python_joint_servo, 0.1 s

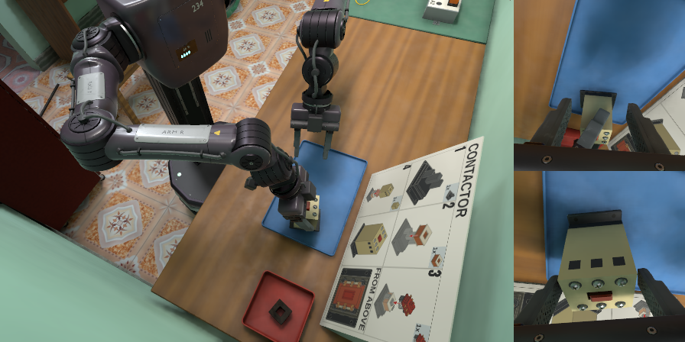R joints 99 32 -99 78 -62 3 102, 652 -106 74, 34 25 -90, -59 80 0, 83. L joints 102 28 -93 93 -65 4 105, 566 -5 124, 28 -37 -89, 80 60 0, 60. Torso joints 605. Base. Camera 803 -362 775, -40 30 -87, 70 71 -8
right.servo_j([1.727, 0.550, -1.729, 1.362, -1.085, 0.058, 1.784])
right.gripper.move(0.083)
left.servo_j([1.783, 0.489, -1.621, 1.624, -1.135, 0.075, 1.832])
left.gripper.move(0.060)
torso.move(0.605)
base.move(0.000, 0.000, 0.000)

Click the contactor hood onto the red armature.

right.servo_j([1.758, 0.577, -1.708, 1.401, -1.125, 0.067, 1.797])
left.servo_j([1.783, 0.490, -1.621, 1.626, -1.135, 0.074, 1.834])
